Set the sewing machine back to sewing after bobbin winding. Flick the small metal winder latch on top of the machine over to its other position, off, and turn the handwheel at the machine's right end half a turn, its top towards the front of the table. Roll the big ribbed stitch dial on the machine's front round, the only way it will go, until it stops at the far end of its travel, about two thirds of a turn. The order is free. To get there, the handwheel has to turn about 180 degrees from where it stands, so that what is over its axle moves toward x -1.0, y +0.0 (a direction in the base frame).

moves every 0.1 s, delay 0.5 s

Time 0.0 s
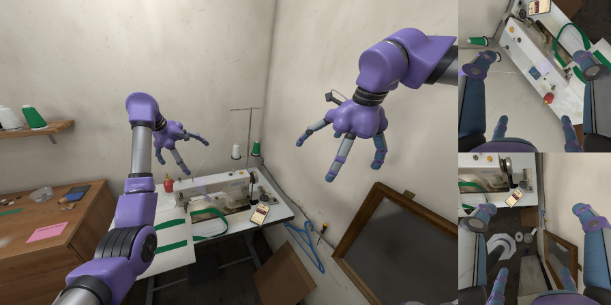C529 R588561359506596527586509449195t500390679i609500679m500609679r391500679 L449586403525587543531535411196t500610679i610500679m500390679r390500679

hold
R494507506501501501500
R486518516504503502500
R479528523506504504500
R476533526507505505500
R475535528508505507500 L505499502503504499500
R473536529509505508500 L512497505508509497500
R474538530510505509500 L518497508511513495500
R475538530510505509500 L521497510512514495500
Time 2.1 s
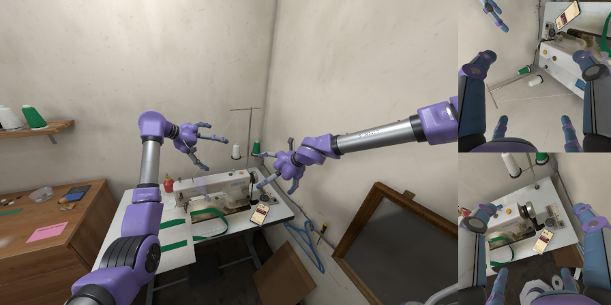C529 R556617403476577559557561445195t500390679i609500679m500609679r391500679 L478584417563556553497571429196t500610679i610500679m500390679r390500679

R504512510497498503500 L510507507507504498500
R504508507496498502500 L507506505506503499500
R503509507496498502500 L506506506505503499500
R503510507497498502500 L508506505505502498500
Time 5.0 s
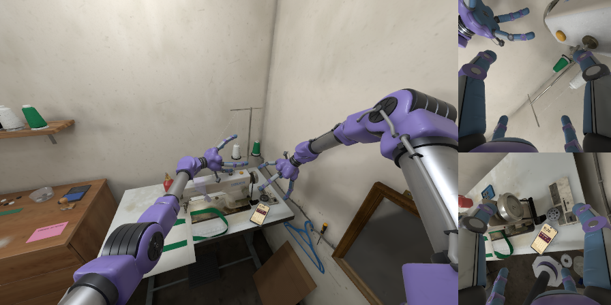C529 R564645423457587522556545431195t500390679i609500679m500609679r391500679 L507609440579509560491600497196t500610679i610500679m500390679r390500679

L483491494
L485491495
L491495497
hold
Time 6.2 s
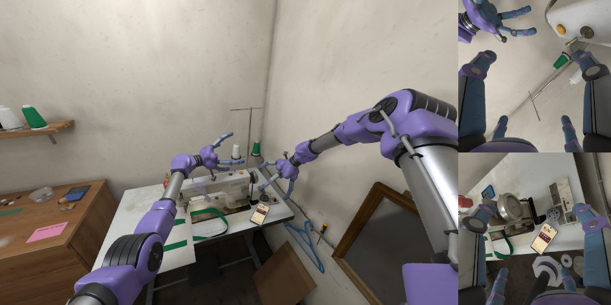C529 R564645423457587522556545431195t500390679i609500679m500609679r391500679 L501604437580508560492600498196t500610679i610500679m500390679r390500679

R499512500 L490514454515510498500
R501509497 L490522456515509499500
R502509492 L492528458516508500500
R502509490t500505502 L493535463517506501500
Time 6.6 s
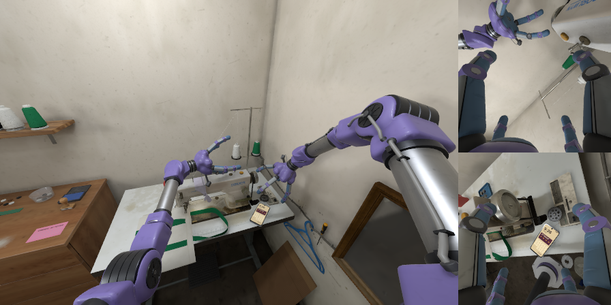C529 R561653423457587522556545431195t500390679i609500679m500609679r391500679 L496605421587496549496599515196t500610679i610500679m500390679r390500679

R502510489t500507503 L495540468517504502500
R502511491t500508503 L498543474517502504500
R502513492t500510504 L501544480518501505500
R501515493t500512504 L505543486517501507500
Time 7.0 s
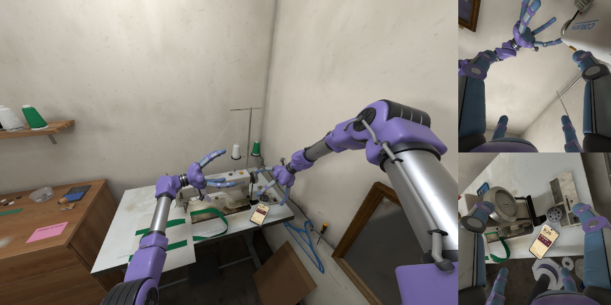C529 R561656421456587524556547432195t500385677i609500679m500609679r391500679 L492615402592487537498593537196t500610679i610500679m500390679r390500679

R501516495t500513505 L509540492516501508500
R500518496t500515506 L515536498515501510500
R499519499t500517506 L520531504514501511500
R498521501t500517506 L526522511512502512500
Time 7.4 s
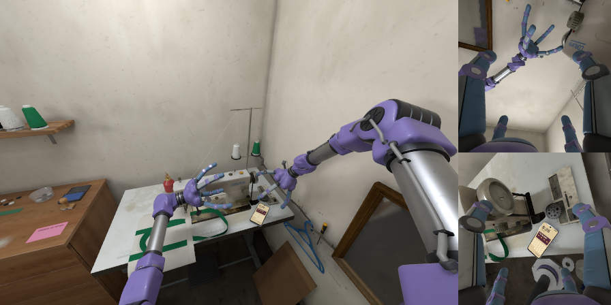C529 R562658419455586525555549432195t500383676i609500679m500609679r391500679 L492630393593484532495582557196t500610679i610500679m500390679r390500679

R498520503 L529515515509503513500
R499512498t500501500 L520506511505502509500
R502506492t500497499
R504502488t500491497
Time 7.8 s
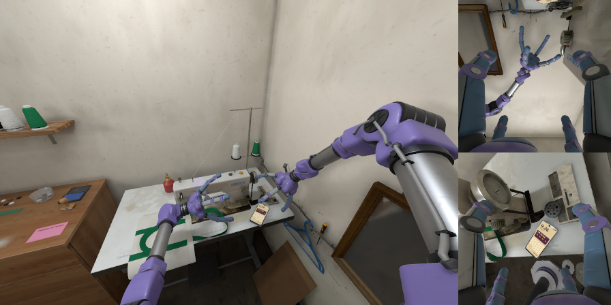C529 R563662416453584527555552435195t500390679i609500679m500609679r391500679 L497645391596490528486565574196t500610679i610500679m500390679r390500679

R504496487t500490497 L500500501500500501500
R502484492 L500500500
R500473500
R497469509
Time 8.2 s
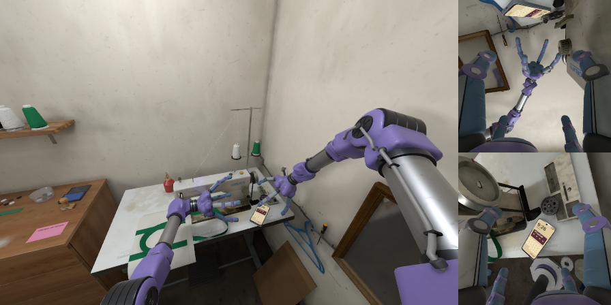C529 R563668414456587523556546431190t500399682i609500679m500609679r391500679 L506649395597499524481557580196t500610679i610500679m500390679r390500679

R496471515
R493476522
R492482524
R494494518
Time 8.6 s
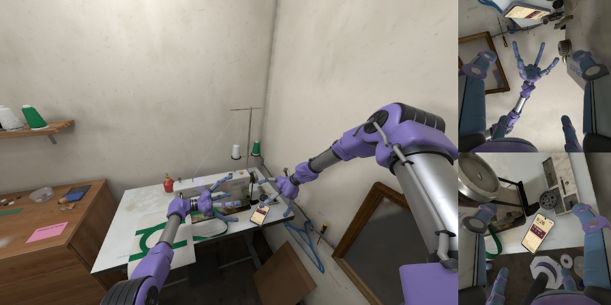C529 R564660412457587523556546431195t500391679i609500679m500609679r391500679 L506649395597499524480556580196t500610679i610500679m500390679r390500679

R497506510
R499512504
R500512501
R501509497
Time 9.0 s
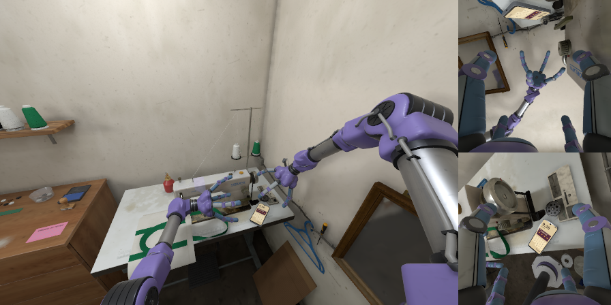C529 R561651421457588522556545431195t500391679i609500679m500609679r391500679 L506649395597499524480556580196t500610679i610500679m500390679r390500679

R502509492
R502509490
R502510490t500507502
R502511491t500508503
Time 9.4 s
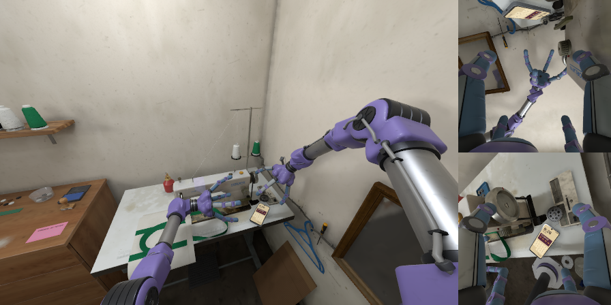C529 R561655423456587523556546431195t500388678i609500679m500609679r391500679 L505649395597499524480556580196t500610679i610500679m500390679r390500679

R502513492
R502515493t500511504
R501516494t500514505
R500518496t500516506
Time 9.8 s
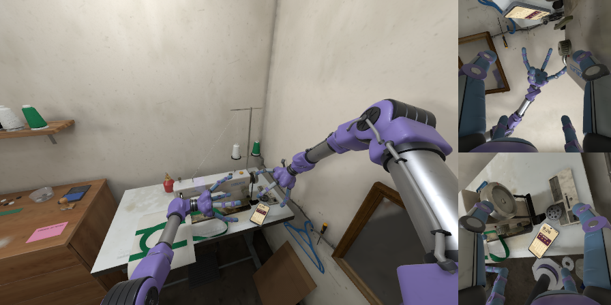C529 R561657420456586524556547432195t500385677i609500679m500609679r391500679 L505649395597499524480556580196t500610679i610500679m500390679r390500679

R499519498t500517506
R498521501t500517506
R498520503t500512504
R499512498t500502501 L500500500
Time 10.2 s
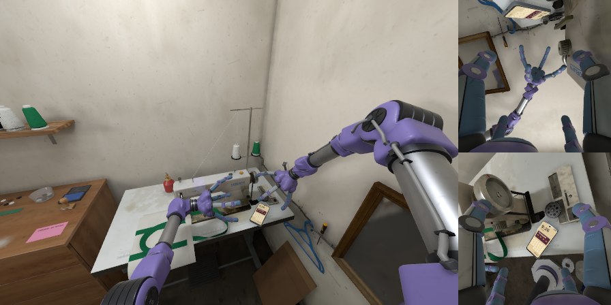C529 R563660417454585526556550434195t500383676i609500679m500609679r391500679 L505649395597499524480556580196t500610679i610500679m500390679r390500679

R502506491t500497499
R505503485t500491497 L501500500
R506499483t500490497
R504498488
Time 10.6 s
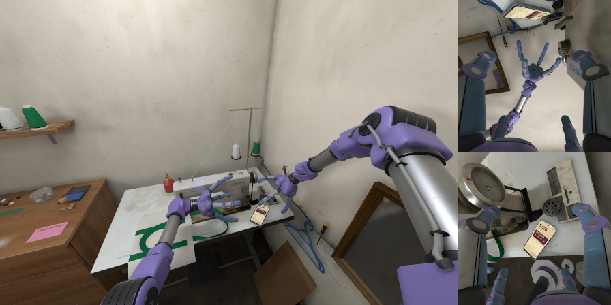C529 R562666416455586524556548433188t500402682i609500679m500609679r391500679 L505650395597499524480556580196t500610679i610500679m500390679r390500679

hold
hold
Rt500499500
hold
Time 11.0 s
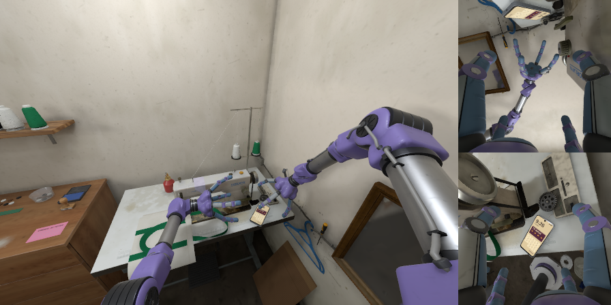C529 R564668411457587523556546431195t500393680i609500679m500609679r391500679 L505649395597499524480556580196t500610679i610500679m500390679r390500679

R499499503
R497497508
R496496513
R495496515
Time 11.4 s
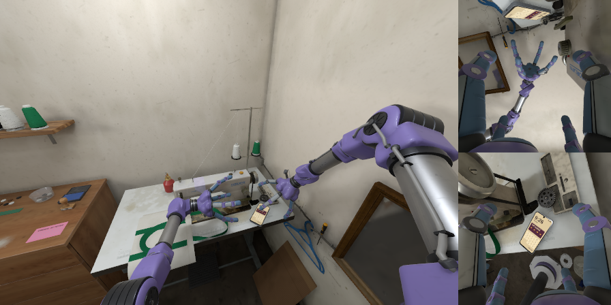C529 R564668410457587522556545431195t500391679i609500679m500609679r391500679 L505649395597499524480556580196t500610679i610500679m500390679r390500679

R496495511
R499493507
R500491505t500494497
R500489504t500491496 L500500500
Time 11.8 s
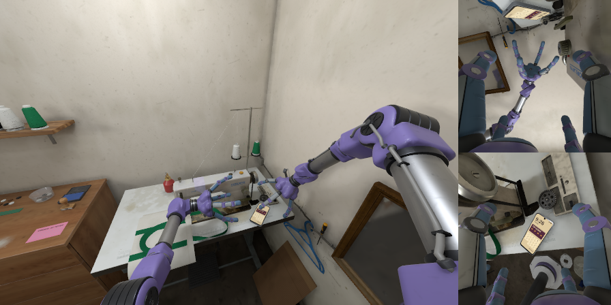C529 R563667413457587522556545431195t500390679i609500679m500609679r391500679 L505649395597499524480556580196t500610679i610500679m500390679r390500679

R501489501t500488495
R502492497t500486495
R503492492t500486495
R504492488t500488496
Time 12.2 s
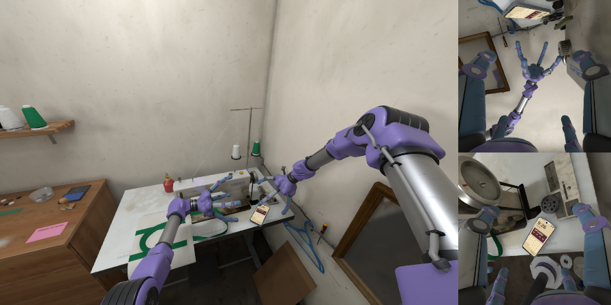C529 R562664416457588521557545432191t500399682i609500679m500609679r391500679 L505649395597499524480556580196t500610679i610500679m500390679r390500679

R503493489t500497499
R501497494t500505502
Rt500507503
hold
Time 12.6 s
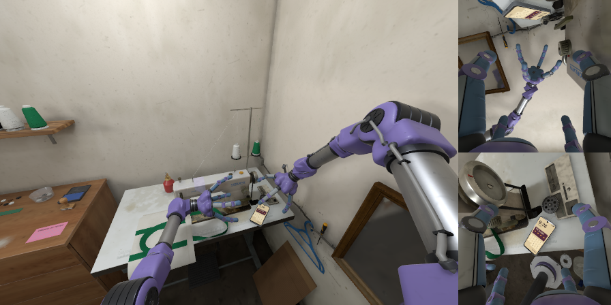C529 R563661414457587522557545431195t500388677i609500679m500609679r391500679 L505649395597499524480556580196t500610679i610500679m500390679r390500679

hold
R501502498501499501500t500507500i494500500m500494500r506500500
R501504496502499501500t500512500i488500500m500488500r512500500
R500505495503499502500t500511500i489500500m500489500r511500500
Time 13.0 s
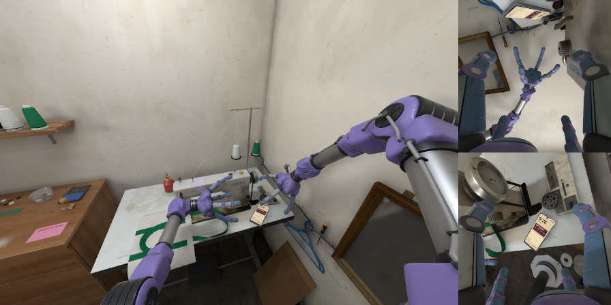C529 R564659411457587522556545431195t500388678i609500679m500609679r391500679 L506649395597499524480556580196t500610679i610500679m500390679r390500679

R500506496503499502500t500509500i489500500m500489500r511500500
R500507497503499501500t500506500i489500500m500489500r511500500
R499507497504499501500t500505500i489500500m500489500r511500500
R499507497504499501500t500506500i489500500m500489500r511500500
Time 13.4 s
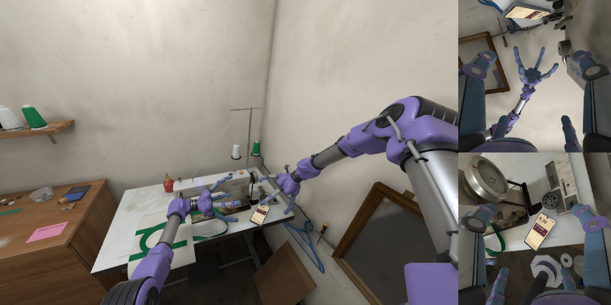C529 R564660410456587523557547432186t500397679i602500679m500603679r397500679 L505649395597499524480556580196t500610679i610500679m500390679r390500679

R500508497504499501500t500507500i489500500m500489500r511500500
R500508497504499500500t500508500i489500500m500489500r511500500
R500508496504499499500t500508500i489500500m500489500r511500500
R500507496504499499500t500509500i489500500m500489500r511500500
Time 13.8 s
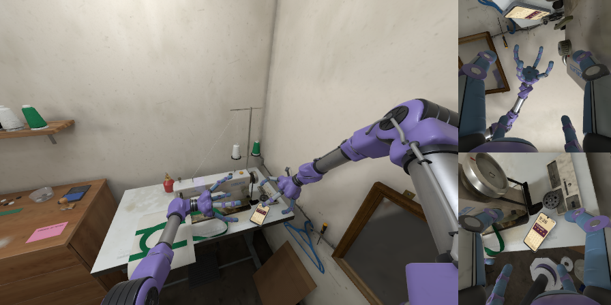C529 R564663409454584527557552436159t500408679i587500679m500587679r413500679 L505649395597499524480556580196t500610679i610500679m500390679r390500679

R501507496504500498500t500509500i488500500m500488500r512500500
R501507496504500497500t500509500i488500500m500488500r512500500
R501507496503500496500t500509500i488500500m500488500r512500500
R502507495503500496500t500511500i487500500m500487500r513500500
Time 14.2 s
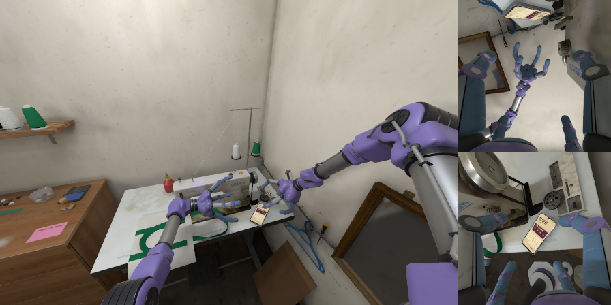C529 R564666408453583531558555439138t500417679i575500679m500575679r425500679 L505649395597499524480556580196t500610679i610500679m500390679r390500679

R503506495503500496500t500512500i487500500m500487500r513500500
R504505494503500495500t500512500i487500500m500487500r513500500
R504504494502500494500t500512500i487500500m500487500r513500500
R504504494501500493500t500512500i487500500m500487500r513500500
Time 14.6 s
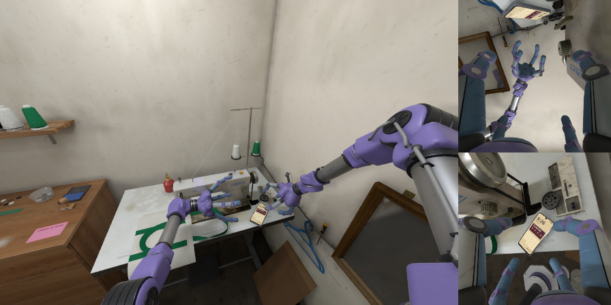C529 R564669406457583535560556443108t500431679i559500679m500559679r441500679 L505649395597499524480556580196t500610679i610500679m500390679r390500679

R505504493501500493500t500513499i487500499m500487499r513500499
R506504493501500493500t500513499i486500499m500486499r514500499
R507504492501500493500t500512500i487500500m500487500r513500500
R506504492501500492500t500511501i488500500m500488500r512500500
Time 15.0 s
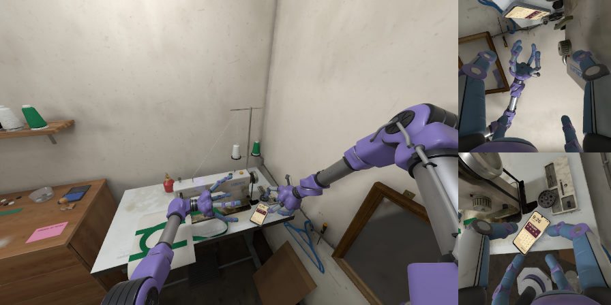C529 R566672404463585539565553445076t500447679i543500679m500543679r457500679 L505649395597499524480556580196t500610679i610500679m500390679r390500679

R507504492500500492500t500511501i494500500m500494500r506500500
R508503493500500492500t500512500i496500499m500496499r504500499
R508503492499500492500t500503498i495500498m500495498r505500498
R508502491499500491500t500509495i484500492m500484492r516500492
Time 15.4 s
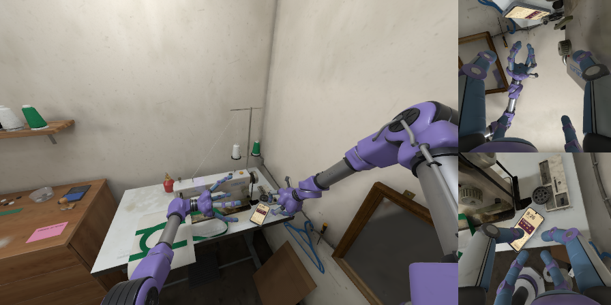C529 R569673401471587540569548446048t500461678i529500679m500529679r471500679 L505649395597499524480556580196t500610679i610500679m500390679r390500679

R509502491499499491500t500503499i497500499m500497499r503500499
R510501492499499491500t500511496i489500494m500489494r511500494
R510502491498500491500t500516492i481500487m500481487r519500487
R510501491498500491500t500499503i508500504m500508504r492500504
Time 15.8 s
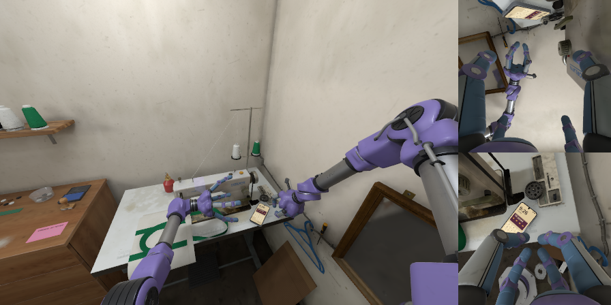C529 R573675397483590540575538446026t500474678i519500678m500519678r481500678 L505649395597499524480556580196t500610679i610500679m500390679r390500679

R511501491498500491500t500493504i507501504m500506504r493501504
R512501490498500491500t500494503m500505503
R512500490498500491500t500499502i506501503m500505503r494501503
R512500491498500491500m500505502
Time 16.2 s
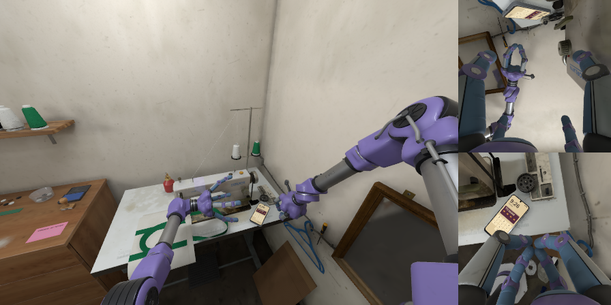C529 R578675393494592538580527446005t500485673i509499673m500510673r491498673 L505649395597499524480556580196t500610679i610500679m500390679r390500679

R512500491497499491500
R512500491497499491500
R513499492498500491500
R513499492498500491500
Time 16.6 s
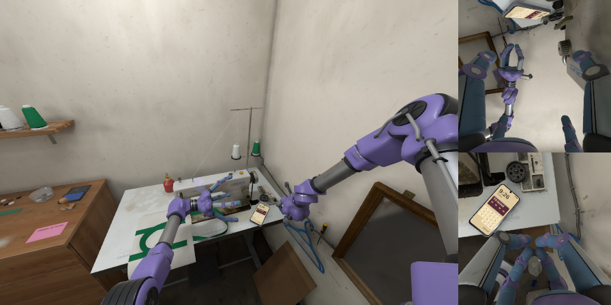C529 R583675389506593536583515446020t500479679i518500678m500518678r482500678 L505649395597499524480556580196t500610679i610500679m500390679r390500679

R513499491497500491500
R513499491497500491500
R513499491497500491500
R513499492497499491500
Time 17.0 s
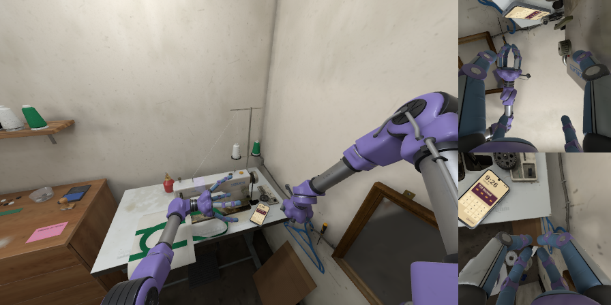C529 R589675386518593533584503446022t500480679i521500679m500521679r479500679 L505649395597499524480556580196t500610679i610500679m500390679r390500679

R514499492497499492500
R514499492497500492500
R514499492497500492500
R513499493498500492500
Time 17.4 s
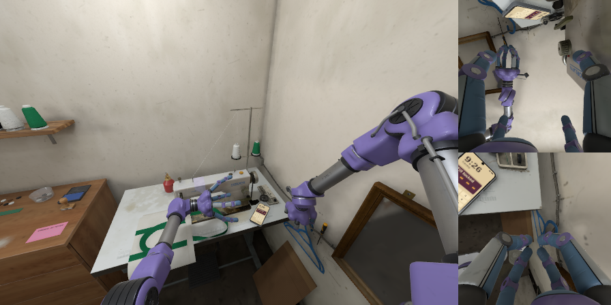C529 R595675382529591529584490447022t500480679i521500679m500521679r479500679 L505649395597499524480556580196t500610679i610500679m500390679r390500679

R514498494498500492500
R514498495497500492500
R513498495497500492500
R513499495498500493500
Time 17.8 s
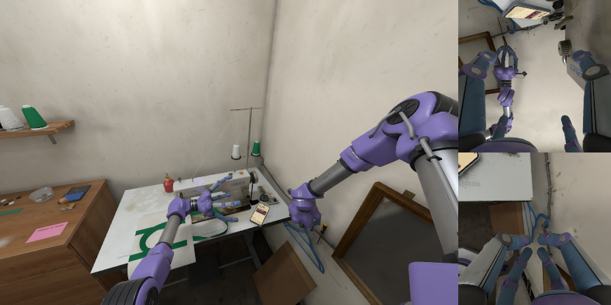C529 R602674378539588526583478448022t500480679i521500679m500521679r479500679 L506649395597499524480556580196t500610679i610500679m500390679r390500679

R513499496498500494500
R513500497498500494500
R513499497498500494500
R513499498498499494500
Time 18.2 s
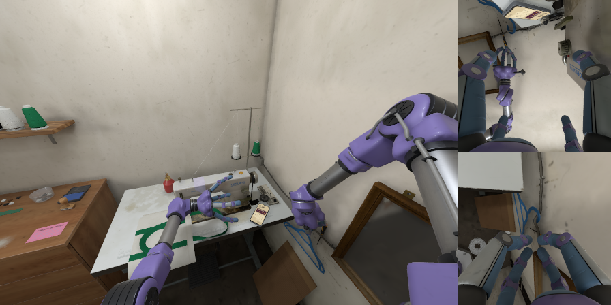C529 R608673376549584523580468450022t500480679i521500679m500521679r479500679 L505649395597499524480556580196t500610679i610500679m500390679r390500679

R512500499498499495500
R507500500499500497500
hold
hold
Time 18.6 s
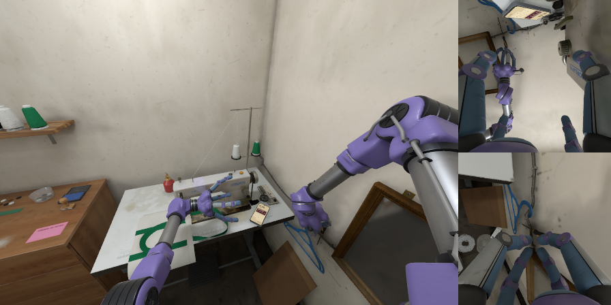C529 R613673375555581521577461451022t500480679i521500679m500521679r479500679 L505649395597499524480556580196t500610679i610500679m500390679r390500679

hold
R502509500
R504517501
R504521502
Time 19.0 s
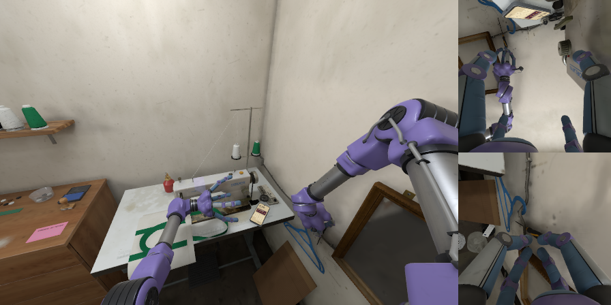C529 R616673375558579520576456452022t500480679i521500679m500521679r479500679 L505649395597499524480556580196t500610679i610500679m500390679r390500679

R504519502
R506514501
R508509502
R508504502
R508501502
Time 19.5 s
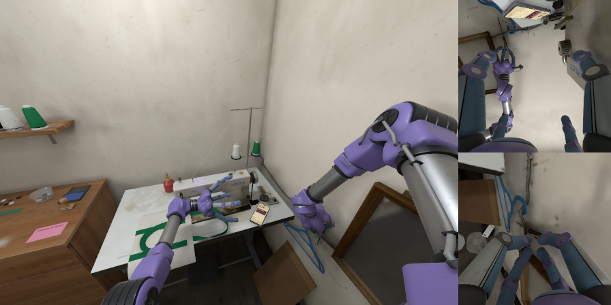C529 R617677375558579520576456452022t500480679i521500679m500521679r479500679 L505649395597499524480556580196t500610679i610500679m500390679r390500679

R508499503
R508499503
R507499502
R506499501i502505501m504501501
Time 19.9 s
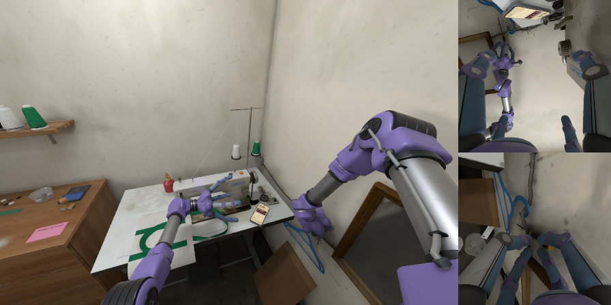C529 R620683376558579520576456452022t500480679i521500679m500521679r479500679 L505649395597499524480556580196t500610679i610500679m500390679r390500679

hold
R503500501m504500500
R503500501i504508502m505500500
hold
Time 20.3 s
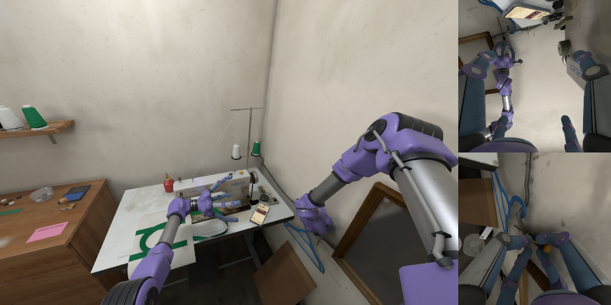C529 R622682377558579520576456452021t500480679i519495678m497520678r479500679 L506649395597499524480556580196t500610679i610500679m500390679r390500679

Ri505509503m506500500
Ri506510503
R502498501i506511503m507500500
R501496501i506512503
R501493501i506513503m507500500
R501489501i501512500
R500485501i501512500m508500500
R499482500501500499500i500512500m508499499
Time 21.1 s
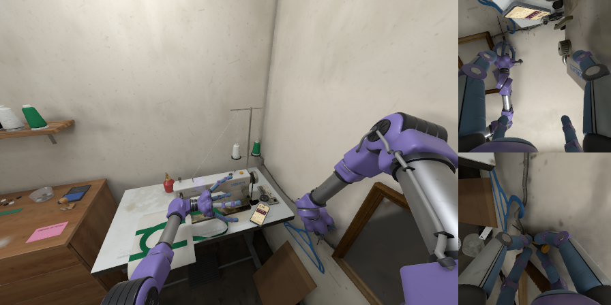C529 R623682377558579520576456452022t500479679i519494678m498521679r479500679 L506649395597499524480556580196t500610679i610500679m500390679r390500679

R498479500501500498500i499511499
R497477500501501497500m507496498
R495475499501501496500i496509498
R494473498502500494500t500503498i491500496m501492496r504500498
